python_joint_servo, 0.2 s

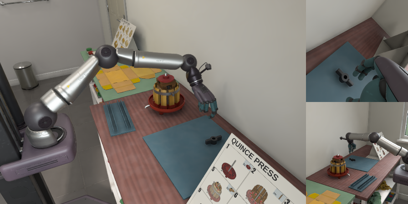R joints -16 64 -49 49 8 65 70, 729 -135 145, 0 0 -100, 21 -98 0, 46, tips 15 16 125, 24 77 125, 6 77 126, -10 40 66, -22 40 59. Torso joints 656. Base. Camera 210 -824 736, 30 79 -53, 92 -39 -5
arm.servo_j([-0.275, 1.112, -0.851, 0.851, 0.144, 1.127, 1.215])
arm.gripper.move(0.046)
arm.move_thumb(0.015, 0.016, 0.125)
arm.move_index(0.024, 0.077, 0.125)
arm.move_middle(0.006, 0.077, 0.126)
arm.move_ring(-0.010, 0.040, 0.066)
arm.move_little(-0.022, 0.040, 0.059)
torso.move(0.656)
base.move(0.000, 0.000, 0.000)

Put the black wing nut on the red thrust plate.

arm.servo_j([-0.148, 1.239, -0.858, 0.666, 0.172, 1.246, 1.345])
arm.move_index(0.024, 0.078, 0.125)
arm.move_middle(0.006, 0.078, 0.125)
